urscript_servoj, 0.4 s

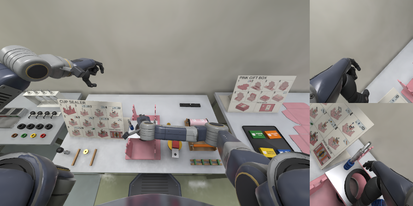R joints 11 44 -95 96 8 -77 70, 394 83 878, 2 0 -100, 94 34 2, 96, tips 15 -20 119, 21 114 119, 4 115 120, -12 115 117, -28 109 99. L joints 79 94 -72 112 81 -56 24, 502 268 1197, 26 -7 -96, -93 25 -26, 41, tips 15 -9 117, 15 -85 118, 6 -43 74, -10 -40 66, -21 -39 59. Torso joints 659. Base. Head 0 52. Camera 109 2 1513, 61 0 -79, 0 -100 0
servoj([0.1958, 0.7616, -1.6530, 1.6750, 0.1332, -1.3442, 1.2296]) # right
rq_move(0) # right
set_thumb([0.015, -0.020, 0.119]) # right
set_index([0.021, 0.114, 0.119]) # right
set_middle([0.004, 0.115, 0.120]) # right
set_ring([-0.012, 0.115, 0.117]) # right
set_little([-0.028, 0.109, 0.099]) # right
servoj([1.3782, 1.6386, -1.2571, 1.9613, 1.4147, -0.9777, 0.4178]) # left
rq_move(147) # left
set_thumb([0.015, -0.009, 0.117]) # left
set_index([0.015, -0.085, 0.118]) # left
set_middle([0.006, -0.043, 0.074]) # left
set_ring([-0.010, -0.040, 0.066]) # left
set_little([-0.021, -0.039, 0.059]) # left
set_torso([0.659])
set_base([0.000, 0.000, 0.0000])
set_head([0.0002, 0.9079])

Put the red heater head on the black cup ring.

servoj([0.1810, 0.8477, -1.6993, 1.6914, 0.2003, -1.3516, 1.2987]) # right
set_index([0.021, 0.115, 0.119]) # right
set_ring([-0.012, 0.114, 0.117]) # right
set_little([-0.029, 0.112, 0.097]) # right
servoj([1.3792, 1.6380, -1.2572, 1.9627, 1.4144, -0.9776, 0.4181]) # left
rq_move(146) # left
set_thumb([0.015, -0.008, 0.117]) # left
set_index([0.015, -0.086, 0.118]) # left
set_base([0.000, 0.000, 0.0002])
set_head([-0.0027, 0.9062])
